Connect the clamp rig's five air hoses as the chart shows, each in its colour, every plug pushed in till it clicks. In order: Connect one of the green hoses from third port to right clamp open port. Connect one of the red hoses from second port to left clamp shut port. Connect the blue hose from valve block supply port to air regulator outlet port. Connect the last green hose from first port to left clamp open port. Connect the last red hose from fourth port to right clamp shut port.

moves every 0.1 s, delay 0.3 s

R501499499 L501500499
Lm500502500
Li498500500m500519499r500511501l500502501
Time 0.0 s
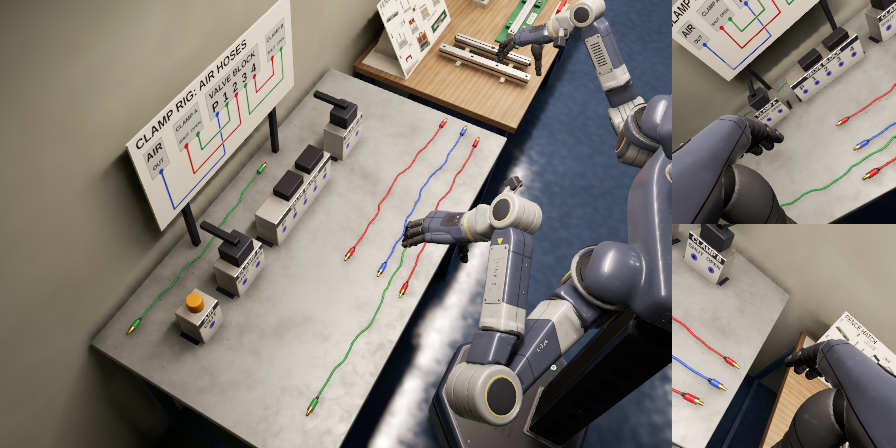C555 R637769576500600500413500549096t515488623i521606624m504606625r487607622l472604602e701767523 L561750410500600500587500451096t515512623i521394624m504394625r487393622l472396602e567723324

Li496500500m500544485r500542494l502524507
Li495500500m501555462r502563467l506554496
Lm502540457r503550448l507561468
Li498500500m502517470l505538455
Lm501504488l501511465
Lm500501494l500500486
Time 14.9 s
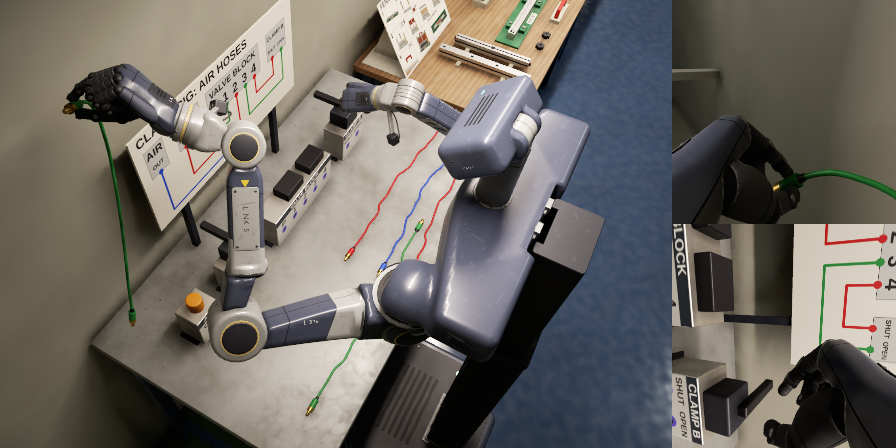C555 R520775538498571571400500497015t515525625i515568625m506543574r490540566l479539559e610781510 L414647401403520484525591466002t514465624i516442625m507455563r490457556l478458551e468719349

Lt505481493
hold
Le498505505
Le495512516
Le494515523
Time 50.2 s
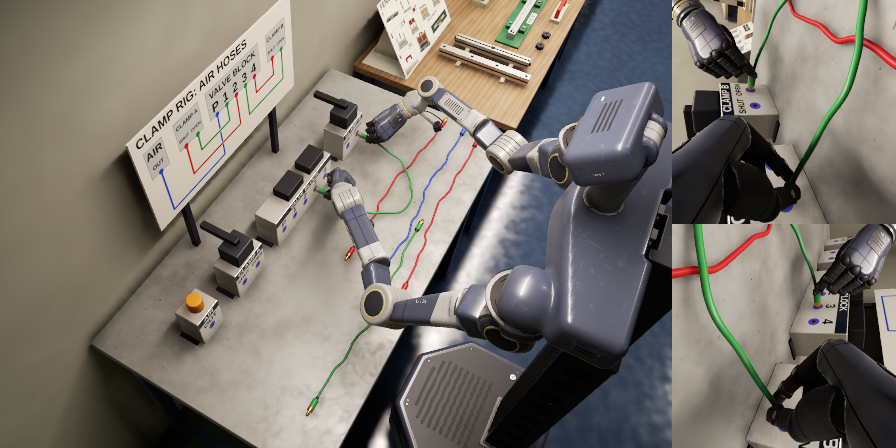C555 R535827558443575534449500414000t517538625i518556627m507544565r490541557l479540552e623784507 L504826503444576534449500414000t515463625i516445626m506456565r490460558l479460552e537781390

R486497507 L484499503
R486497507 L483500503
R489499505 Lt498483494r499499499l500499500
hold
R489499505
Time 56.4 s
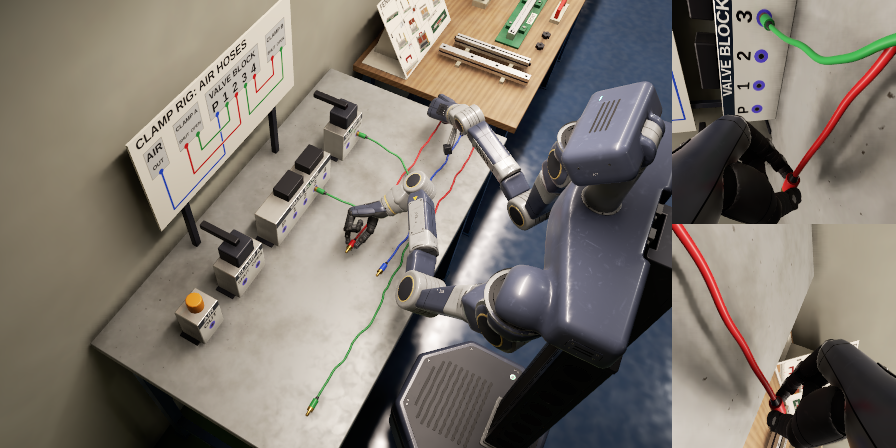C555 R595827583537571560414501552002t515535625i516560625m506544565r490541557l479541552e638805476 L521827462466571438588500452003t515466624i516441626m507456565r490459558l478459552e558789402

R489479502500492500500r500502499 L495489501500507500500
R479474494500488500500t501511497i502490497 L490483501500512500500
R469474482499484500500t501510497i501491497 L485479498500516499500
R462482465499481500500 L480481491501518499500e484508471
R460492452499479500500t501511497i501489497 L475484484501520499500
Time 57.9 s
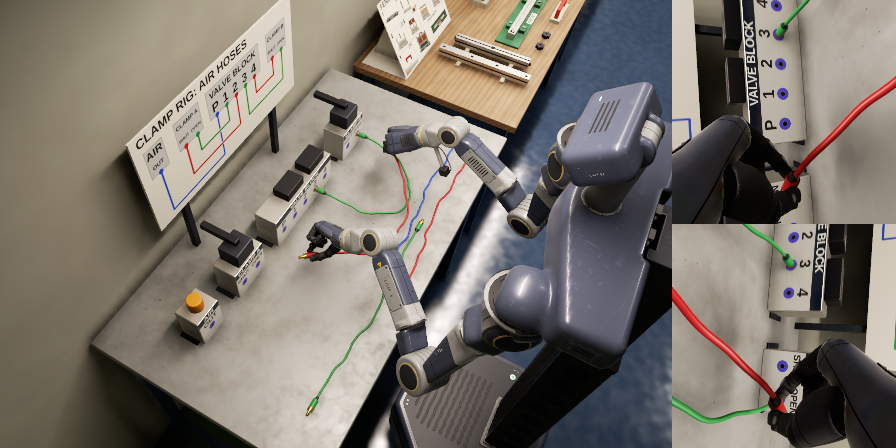C555 R547815536480573565405502469001t515536624i518560626m507545563r490543556l478542551e637807471 L493815443435574481526498403002t515466624i516442626m507455563r490457556l478458551e559803361

R460500449498477500500t503516494i503484494 L474502472500521499500
R460500451499478501500t503518493i503482493 L473503474500521499500
R458503453499478501500t502519493 L472507479500521499500
R457508458498479500500i502481493 L472512484501520499500
R461515475499486500500 L475514493501516499500
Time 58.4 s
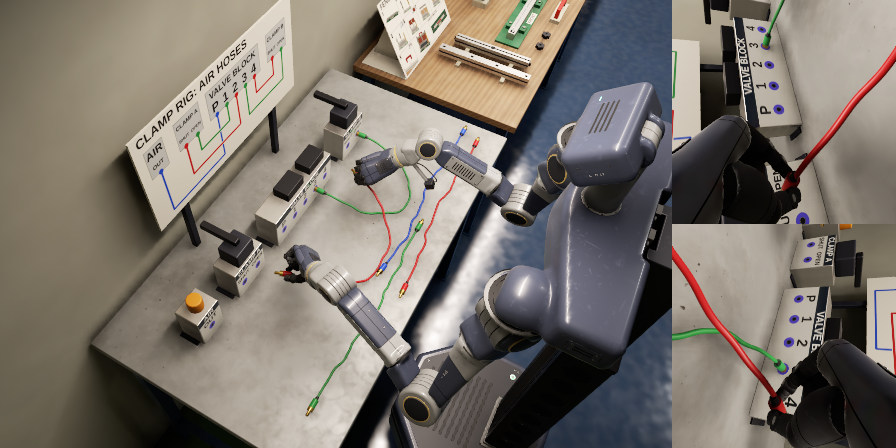C555 R524816507455575550427501432002t516536624i516560626m507545563r490543556l478542551e632804479 L479816429433574508486499401002t515466624i516442626m507455563r490457556l478458551e556800346

R468521493499494501500 L479515501501511499500t502485495i503516494
R478520503 L486514505500506500500t502490497i502510497
R488514507 L492511505t501492498i501509497
R496506505 L497506503
Rt503516495i503484494
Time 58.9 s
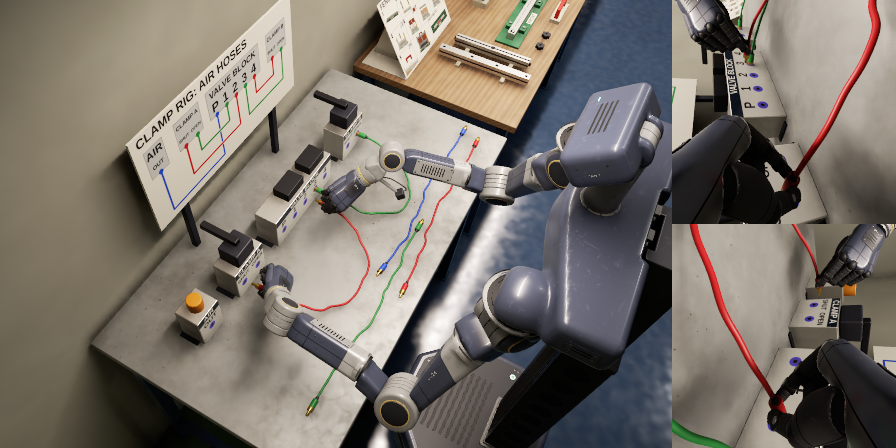C555 R501823488443575533450500413001t515536624i516560626m507545563r490543556l478542551e616796489 L464823423441575529456500410002t515466624i516441626m507455563r490457556l478458551e542791343

Rt502510497i502489496m500500499
Rt501509498i501491497 Li501508497
hold
hold
R502500501t501510497m500500501 L502499501
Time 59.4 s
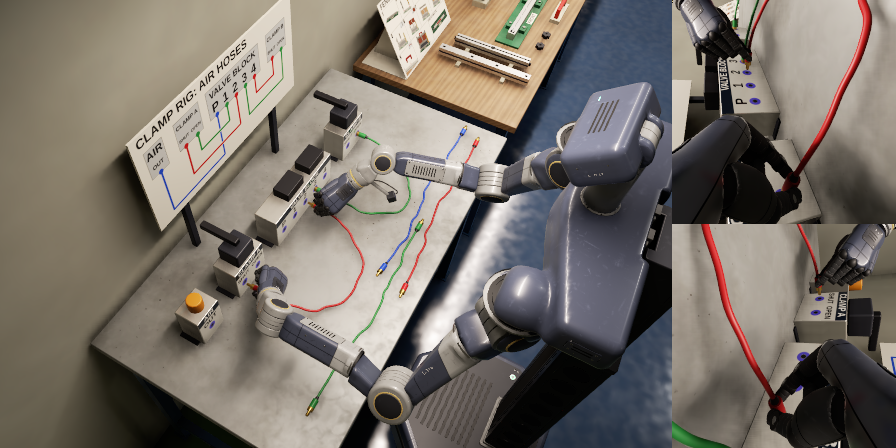C555 R498826490442575533450499413002t516535624i516560626m507545563r490543556l478542551e614795489 L461826424441575530454500411003t515467624i516441626m507455563r490457556l478458551e540789345

R502500502 L502499502
hold
hold
hold
R500499500500498500500 L500499500
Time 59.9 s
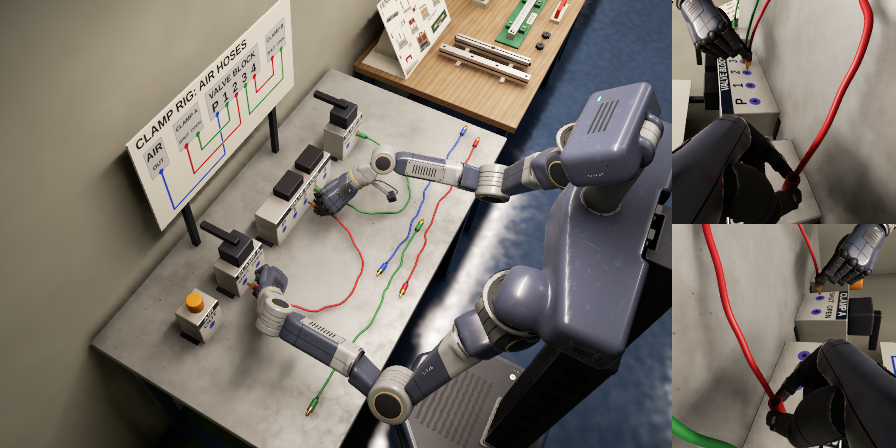C555 R498827491443575533450499414002t516535625i516560626m507545563r490543556l478542551e614795489 L461827425441575530454500411003t515466624i516441625m507455563r490457556l478458551e540790345

R499499500500497500500 L499498501500501499500
R499499499500498500500 L499498501
R499498499500498500500 L499499501500501500500
hold
hold
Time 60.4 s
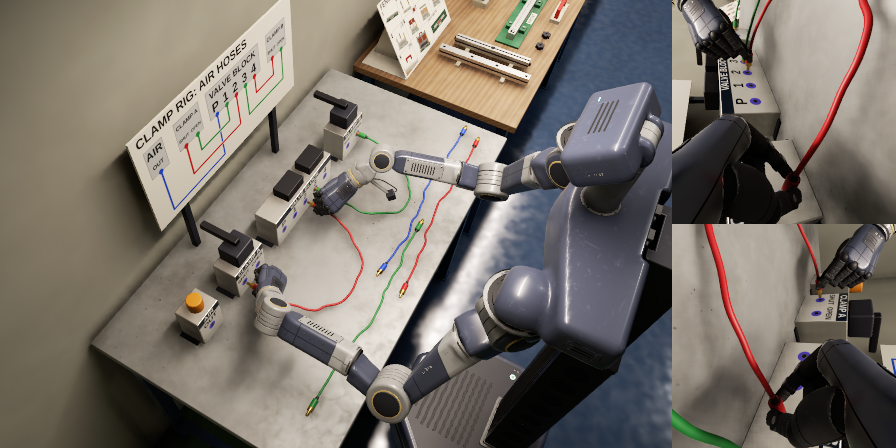C555 R497827491442575531452499412002t516535625i516560626m507545563r490543556l478542551e613794490 L461826425442576531453500412003t515466624i516441625m507455563r490457556l478458551e539789345

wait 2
R501500501 L500499500
R500500502 L499499501
R499499502t500509497 L498499501
R498499502 L498499502
R498499502 L498499502
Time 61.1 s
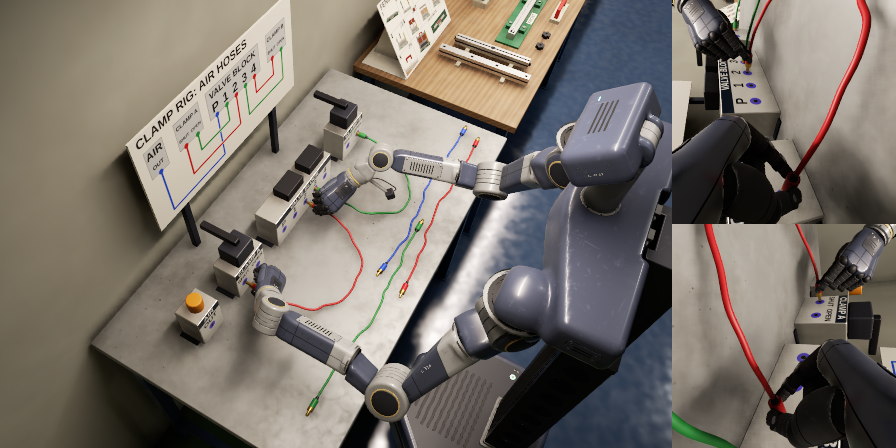C555 R497827491441575530453499412002t516535625i516560626m507545563r490543556l478542551e612794490 L460827425442576531453500412003t515466624i516441625m507455563r490457556l478458551e539788346

R498499502 L498499502
R498499502500500500500
R499499501t500510497i502490497 Lt500490497i502509498
Rt500512496i502488496 Lt500488496i502511497
Rt500514495i502486495 Lt500486496i502513496
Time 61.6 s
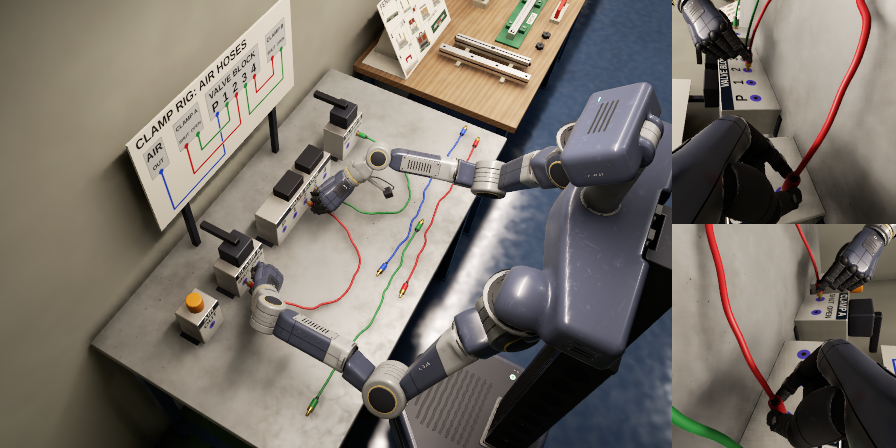C555 R495827492442575530454499411002t515535625i516560626m507545563r490543556l478542551e611793491 L459827426442576531453500412003t516466624i516441625m507455563r490457556l478458551e537787347

Rt500516495i502484495 Lt500485495i502515495
Rt501518493i503482493 L499499500t501482494i503518493
R499499502t501519493i504481493 L498499501t501482493i503519492
R497499502 L497499501
R497499503 L496500502i502518493
